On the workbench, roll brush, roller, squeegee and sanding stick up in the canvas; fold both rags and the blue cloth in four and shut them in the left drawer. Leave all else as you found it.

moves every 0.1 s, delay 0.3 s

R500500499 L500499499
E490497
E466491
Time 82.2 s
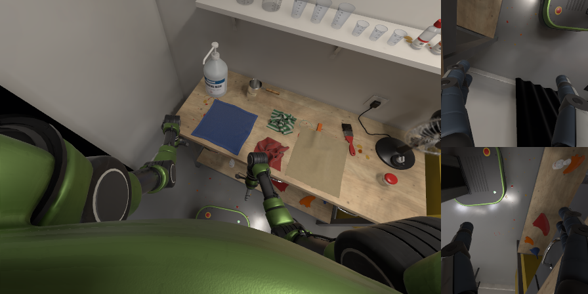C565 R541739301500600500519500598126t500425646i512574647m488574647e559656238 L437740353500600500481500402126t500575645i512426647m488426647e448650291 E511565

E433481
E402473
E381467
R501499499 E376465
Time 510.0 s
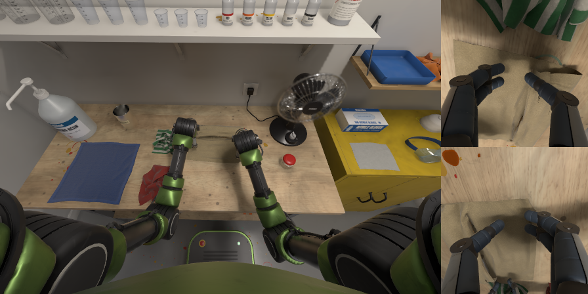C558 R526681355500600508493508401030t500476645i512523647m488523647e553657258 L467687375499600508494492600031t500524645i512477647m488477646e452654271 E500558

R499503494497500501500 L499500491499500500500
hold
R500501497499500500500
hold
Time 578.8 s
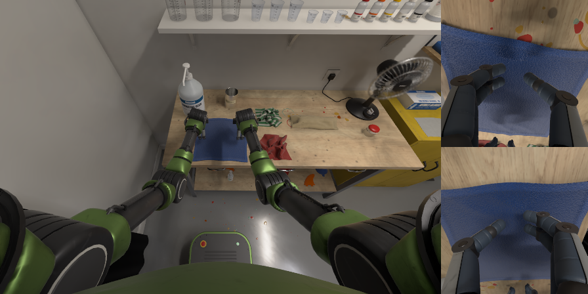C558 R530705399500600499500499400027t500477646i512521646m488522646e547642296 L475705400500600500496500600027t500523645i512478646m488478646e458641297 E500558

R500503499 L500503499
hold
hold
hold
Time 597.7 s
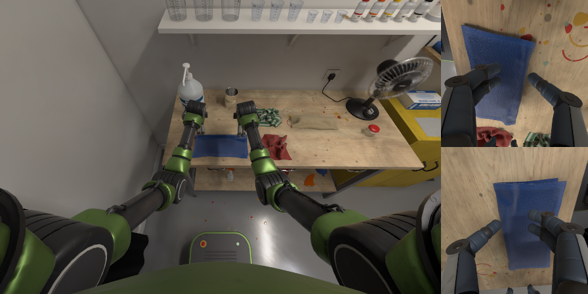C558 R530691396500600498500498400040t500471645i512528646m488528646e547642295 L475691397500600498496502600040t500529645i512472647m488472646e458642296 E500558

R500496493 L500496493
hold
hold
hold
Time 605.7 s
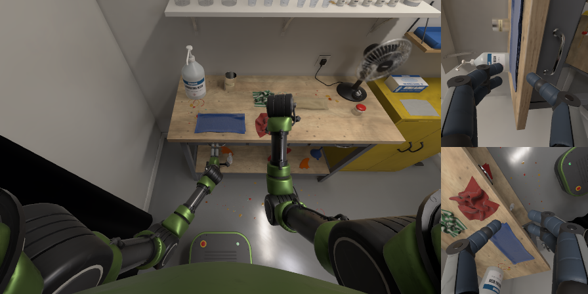C558 R562651371506599512451514414040t500471645i512528646m488528646e555651281 L494710378502514599497599486036t500527646i512475647m488474647e452658254 E500558

hold
hold
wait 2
L499499500
hold
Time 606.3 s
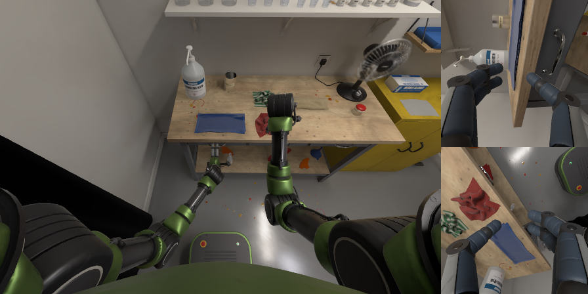C558 R562651371506599512451514414040t500471645i512528646m488528646e555651281 L494710378500514599500599486036t500527646i512475647m488474647e453657254 E500558

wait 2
L500500499
R500503499e500503501 L500503499e501504501
R500510499e500510501 L500510499e501510501
R500518498e500518501 L500518499e501518501
R499525498e500524499 L500525500e501523502
R499530499e500526498 L500530500e501525503
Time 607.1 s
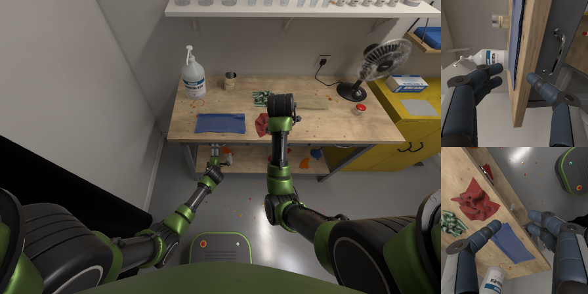C558 R562651371506599512451514414040t500471645i512528646m488528646e555651281 L494710378500514599500599486036t500527646i512475647m488474647e453658254 E500558

R499529499e500526499 L500529499e501525502
R500528499e500526499 L500528499e501525501
R500525499e500525501 L500525498e500526501
R500524499e500525501 L499524499e500526500
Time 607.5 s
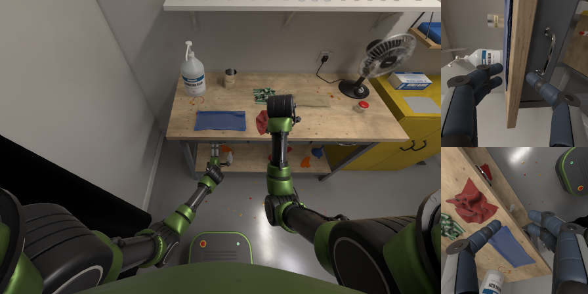C558 R562652371506599512451514414040t500471645i512528646m488528646e555651280 L494711378500514599500599486036t500527646i512475647m488474647e453657255 E500558

R500524499e500525502 L499524499e500526500
R500524499e500525501 L499525499e500526501
R500525499e500525501 L500525499e500526501
R499524499e500525501 L500525499e500526501
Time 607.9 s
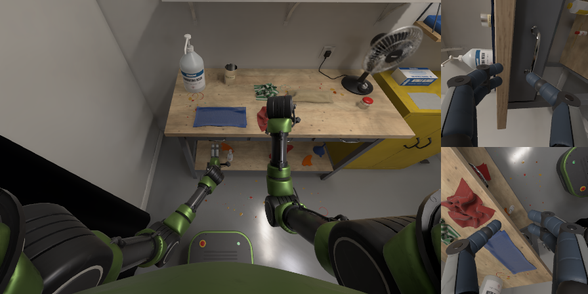C558 R562653371506599512451514414040t500471645i512528646m488528646e555651280 L494712378500514599500599486036t500527646i512475647m488474647e453657255 E500558

R499521498e499525503 L500521499e500526500
R499515498e499520505 L500515499e499523499
R500507499
hold
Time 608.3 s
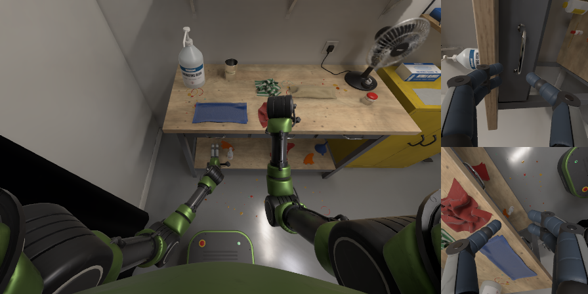C558 R562653371506599512451514414040t500471645i512528646m488528646e555651280 L494712378500514599500599486036t500527646i512475647m488474647e453657255 E500558

hold
hold
hold
L500501503501500500500t500495500i500504500m500505500
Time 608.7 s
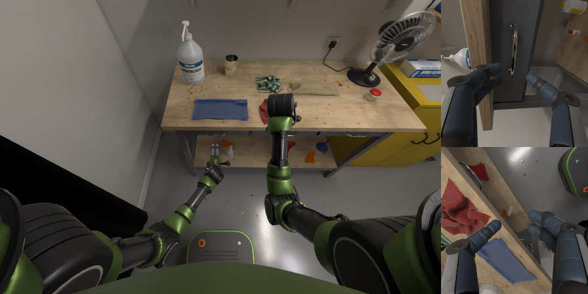C558 R562651371506599513451514414040t500471645i512528646m488528646e555651281 L494710378500514599500599486036t500527646i512475647m488474647e453657254 E500558

L500502508502500500500t500492498i500506499m500506499
L501503514503500499500t500497500i500503500m500503500
L501504517504500499500t500492498i500506499m500506499
L501504519505500500500t500483494i500513496m500514496
L501504520505500500500t500496499i500503499m500503499
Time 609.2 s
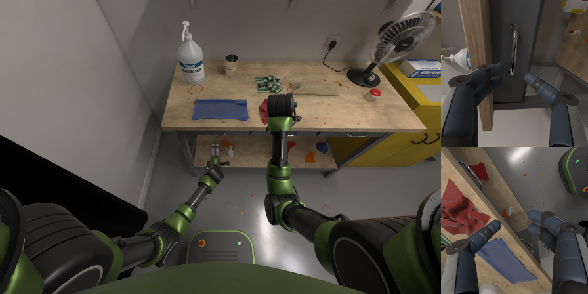C558 R562651371506599512451514414040t500471645i512528646m488528646e555651281 L494711380500513599500599487029t500523645i512477646m488477647e453657256 E500558

L501503521505500500500t500507502i500496501m500496501
L500503521504500500500t500511504
L500502520i500495502
L500501520
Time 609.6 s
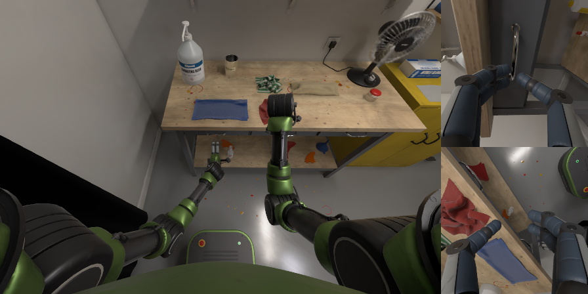C558 R562651371506599512451514414040t500471645i512528646m488528646e555651281 L495712386500507600500600493007t500511641i512486644m488487644e457656262 E500558

L500500521
L499500520
L500499519
L500499516
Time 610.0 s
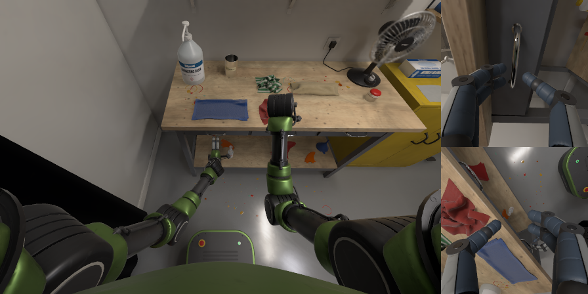C558 R562651371506599512451514414040t500471645i512528646m488528646e555651281 L495713394500504600500600496025t500521645i512479647m488480646e460654270 E500558

L500499513
L499500508
L499499505
hold
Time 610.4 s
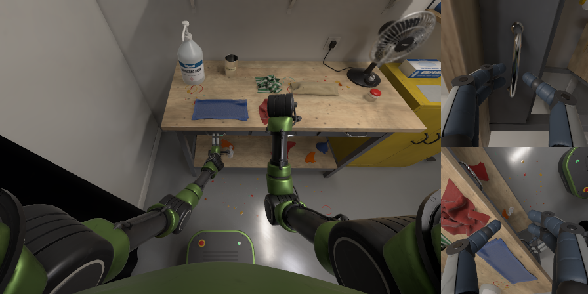C558 R562651371506599512451514414040t500471645i512528646m488528646e555651281 L495713401500504600500600496025t500522645i512479647m488480646e463651277 E500558

hold
hold
Lt500496500i500504500m500503500
Lt500495500i500505500m500504500
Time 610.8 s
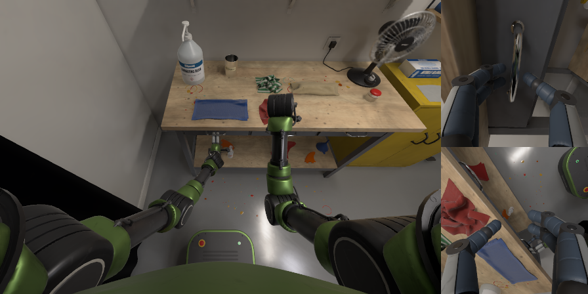C558 R562651371506599512451514414040t500471645i512528646m488528646e555651281 L495713403500504600500600496025t500522645i512479647m488480646e464649280 E500558

Lt500495500i500505500
Lt500495500i500505500m500504500
Lt500495500i500505500m500504500
Lt500495500i500505500m500504500
Lt500495500i500506500m500504500
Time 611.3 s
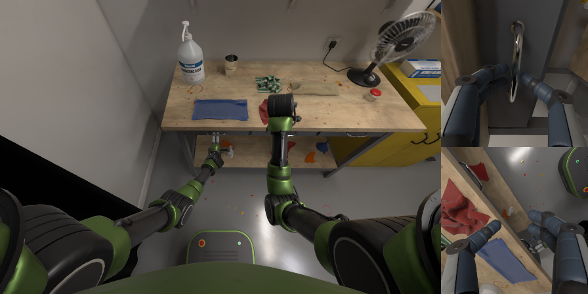C558 R562651371506599512451514414040t500471645i512528646m488528646e555651281 L495713403500504600500600496017t500517645i512483647m488483646e464649280 E500558

Lt500497500i500506500m500504500
Lt500501500i500506500m500504501
Li500501499m500504500
Lm500505500
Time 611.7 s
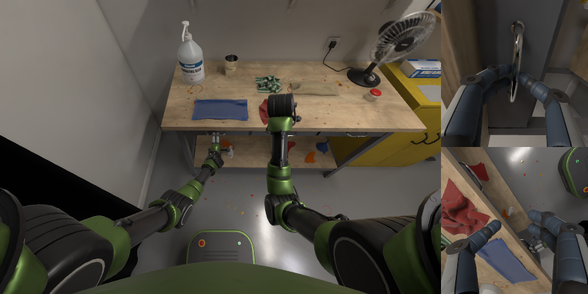C558 R562651371506599512451514414040t500471645i512528646m488528646e555651281 L495713403500504600500600496007t500512646i512489647m488487646e464649280 E500558

hold
Lt500487495i500511496m500509496
Lt500476487i500521491m500518490
Lt500469480i500527486m500525485
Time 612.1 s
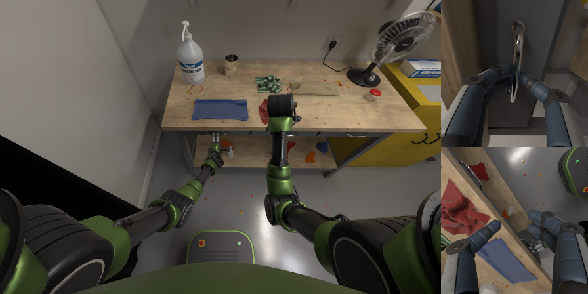C558 R562651371506599512451514414040t500471645i512528646m488528646e555651281 L495713403500504600500600496005t500513646i512491647m488491647e464649280 E500558

Lt500471481
Lt500475484i500520488m500519489
Lt500477486m500517491
L500498493
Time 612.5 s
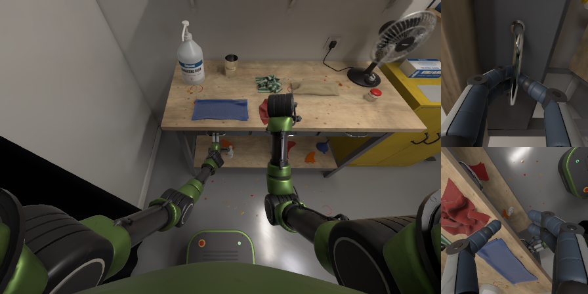C558 R562651371506599512451514414040t500471645i512528646m488528646e555651280 L495713404500504600500600496000t500505642i512499644m488498644e464649280 E500558

hold
Li500519488
hold
hold
hold
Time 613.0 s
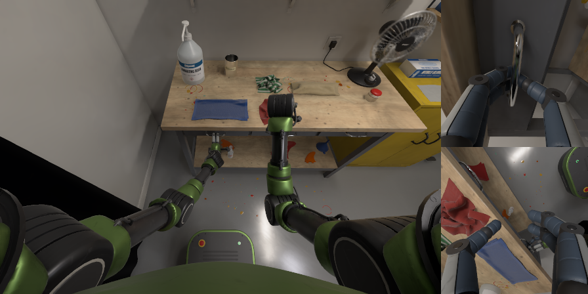C558 R562651370506599512451514414040t500471645i512528646m488528646e555651280 L495713404500504600500600496000t500505642i512500644m488499644e464649280 E500558

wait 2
L500498492i500520487m500516491
L500498491
L500498489
L500498487
L500498486
L500498485i500518489
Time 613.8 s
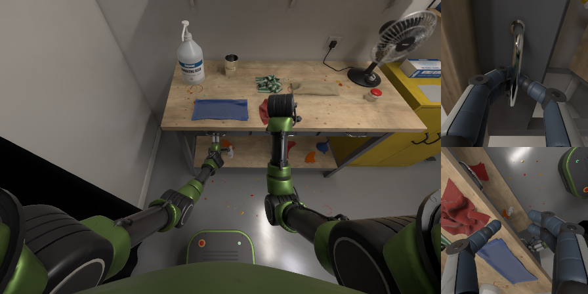C559 R562651370506599512451514414040t500471645i512528646m488528646e555651279 L495713403500504600500600496000t500505642i512500644m488499644e464649280 E500558

L500498484
L500498483t500477486m500517489
L500498482
L500498483
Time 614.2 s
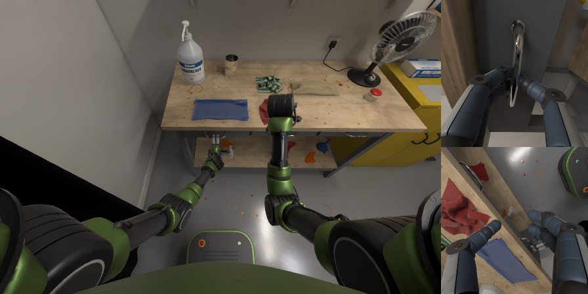C558 R562651371506599512451514414040t500471645i512528646m488528646e555651280 L495713400500504600500600496000t500505642i512501644m488499644e463651277 E500558

L500498486m500517490
hold
hold
Li500518489
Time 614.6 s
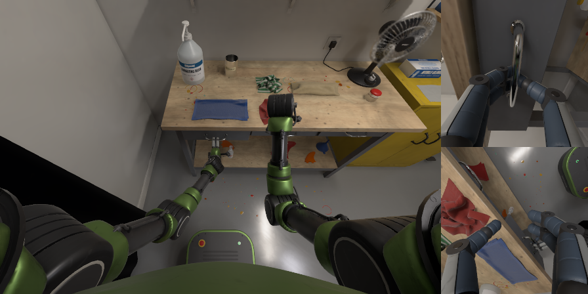C558 R562651371506599512451514414040t500471645i512528646m488528646e555651280 L495713396500504600500600496000t500504642i512501644m488500643e461653272 E500558

hold
L500498496
L500498492
L500498487
L500498481
L500498476
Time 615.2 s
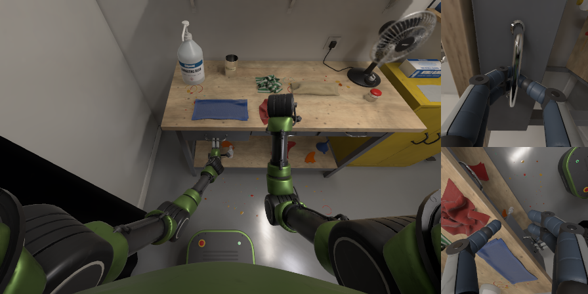C558 R562651371506599512451514414040t500471645i512528646m488528646e555651280 L495713395500504600500600496000t500504642i512501644m488500643e460653271 E500558

L500498474
L500498473
L500498473
L500498473
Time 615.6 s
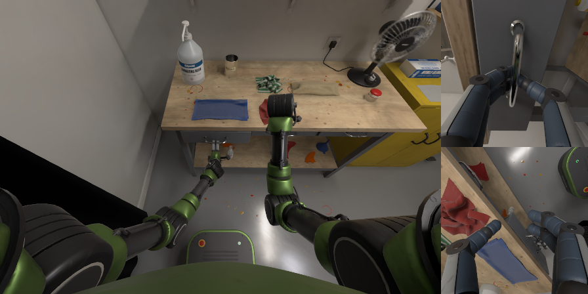C558 R562651371506599512451514414040t500471645i512528646m488528646e555651280 L495713389500504600500600496000t500504642i512501644m488500643e459655266 E500558

L500498473
L500498473
L500498473
L500498473
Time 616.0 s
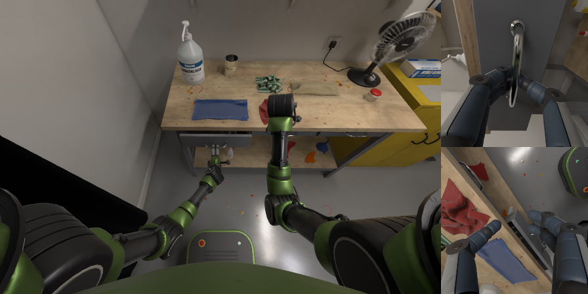C558 R562651371506599512451514414040t500471645i512528646m488528646e555651280 L495713382500504600500600496000t500504642i512501644m488500643e456656259 E500558

L501498473
L501498473
L501498473
L501498473
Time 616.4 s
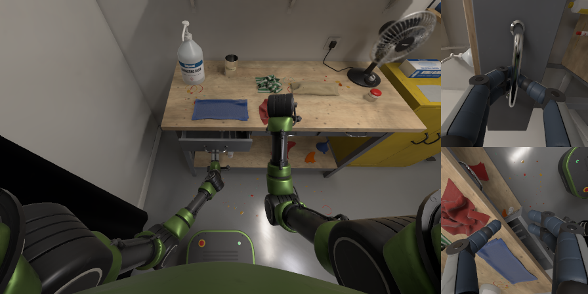C558 R562651371506599512451514414040t500471645i512528646m488528646e555651280 L495713374500504600500600496000t500504642i512501644m488500643e453658253 E500558

R500499498 L501498473
L501498473
L501498474
L501498474
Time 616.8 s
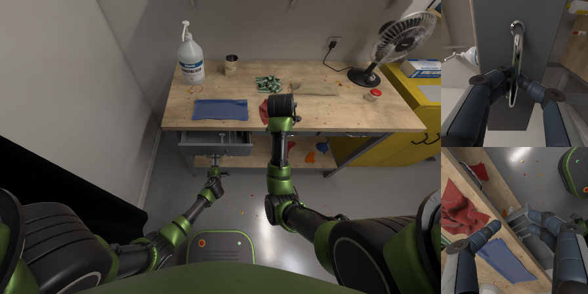C558 R562651371507599512451514414040t500471645i512528646m488528646e555651280 L495713367500504600500600496000t500504642i512501644m488500643e449658247 E500558

L501498474
L501498473
L501498475
L501498478
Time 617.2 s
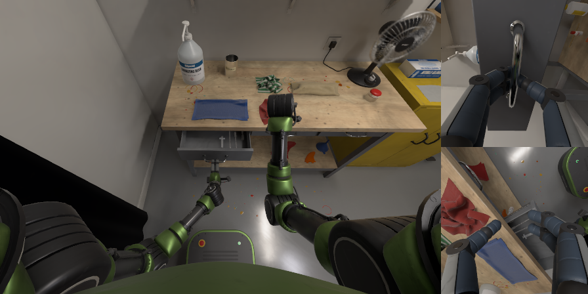C558 R562651371507599512451514414040t500471645i512528646m488528646e555651280 L495713358500504600500600496000t500504642i512501644m488500643e446658242 E500558

L501498482
L501498486
L501498490
hold
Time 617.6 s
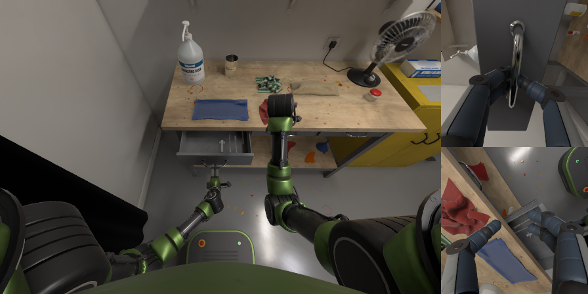C558 R562651371507599512451514414040t500471645i512528646m488528646e555651280 L495713351500504600500600496000t500504642i512501644m488500643e442658238 E500558

hold
hold
L501498489
L501498483
L501498483
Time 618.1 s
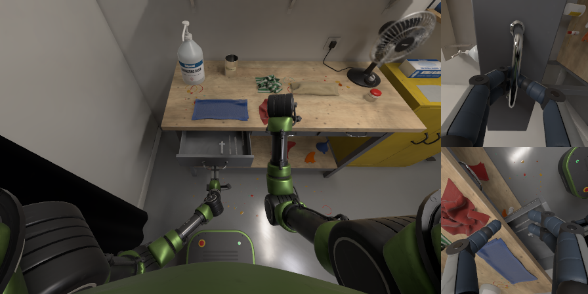C558 R562651371507599512451514414040t500471645i512528646m488528646e555651280 L495713349500504600500600496000t500504642i512501644m488500643e440658237 E500558

hold
hold
hold
hold
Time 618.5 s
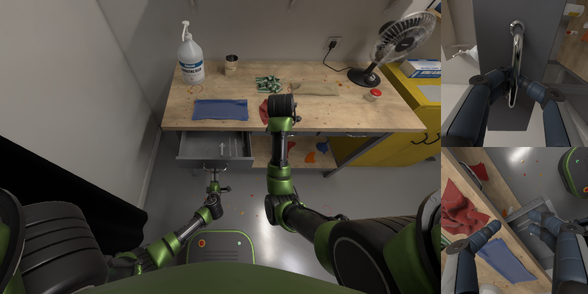C558 R562651371507599512451514414040t500471645i512528646m488528646e555651280 L495713345500504600500600496000t500504642i512501644m488500643e438657236 E500558

L501498490t500477485
L501498484
L501498484
hold
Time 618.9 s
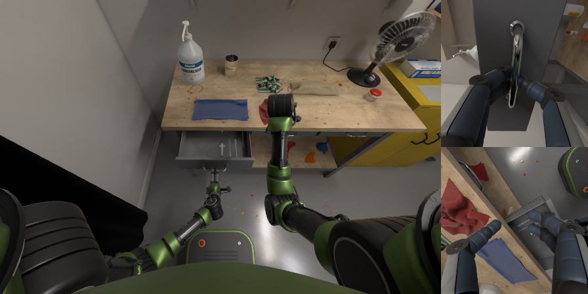C558 R562651371507599512451514414040t500471645i512528646m488528646e555651281 L495714345500504600500600496000t500503642i512501644m488500643e438657236 E500558

hold
L501498496
hold
L501498495
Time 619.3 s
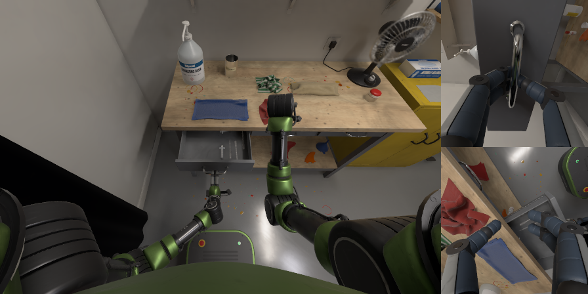C558 R562651371507599512451514414040t500471645i512528646m488528646e555651281 L495714342500504600500600496000t500503642i512501644m488500643e436657235 E500558

L501498489
L501498483
L501498484
hold
hold
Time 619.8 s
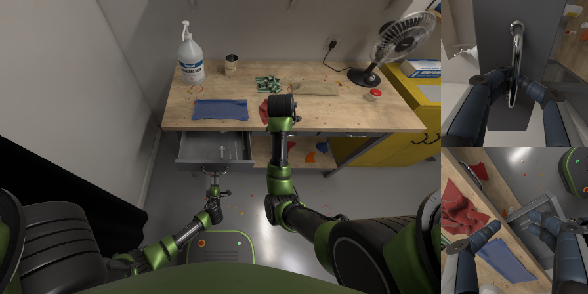C558 R562651371507599512451514414040t500471645i512528646m488528646e555651280 L495714340500504600500600496000t500503642i512501644m488500643e436657234 E500558

hold
L502498489
L501498483
L501498483
hold
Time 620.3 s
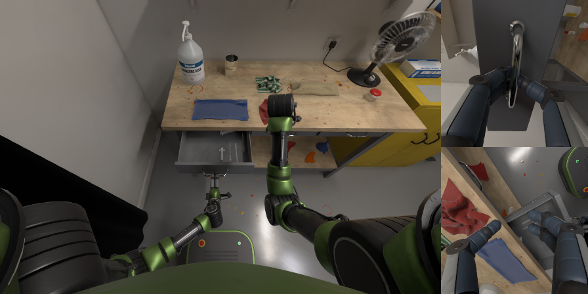C558 R562651371507599512451514414040t500471645i512528646m488528646e555651281 L495714338500504600500600496000t500503642i512501644m488500643e434657234 E500558

hold
hold
hold
L501498490
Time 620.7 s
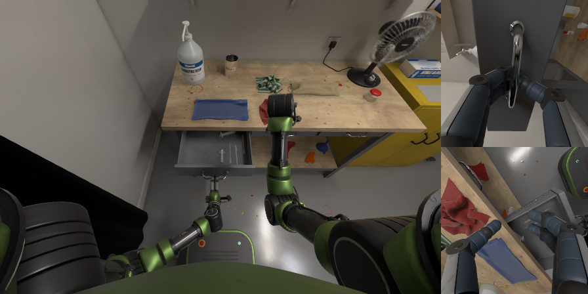C558 R562651371507599512451514414040t500471645i512528646m488528646e555651281 L495714334500504600500600496000t500503642i512501644m488500643e432656233 E500558

L501498484
L501498484
hold
hold
